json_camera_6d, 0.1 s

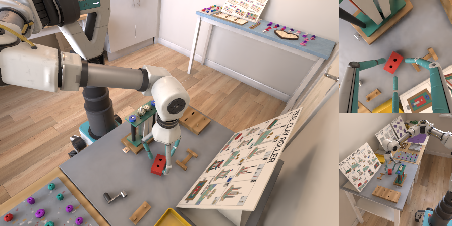R -26 168 684, -10 71 69, 95 27 -14, 66, tips 0 -40 199, 34 20 199, -34 20 199. Base. Camera 637, 10 -72 -69
{"arm": {"position": [-0.026, 0.168, 0.684], "rotation": [0.292, -0.647, 0.705, 0.952, 0.271, -0.145], "gripper": 0.066, "thumb": [0.000, -0.040, 0.199], "index": [0.034, 0.020, 0.199], "middle": [-0.034, 0.020, 0.199]}, "base": [0.000, 0.000, 0.000]}

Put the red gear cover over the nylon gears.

{"arm": {"position": [-0.028, 0.174, 0.689], "rotation": [0.292, -0.647, 0.704, 0.951, 0.272, -0.145], "gripper": 0.067, "thumb": [0.000, -0.040, 0.199], "index": [0.035, 0.020, 0.199], "middle": [-0.034, 0.020, 0.199]}, "base": [0.000, 0.000, 0.000]}
